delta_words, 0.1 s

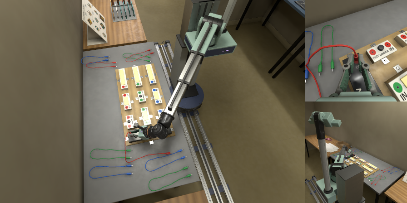R -129 1023 377, -76 62 17, 22 0 98, 12. Base. Camera 1096, 0 86 52, 100 0 0

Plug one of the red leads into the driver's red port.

R down 8 tipaway 0 close 12
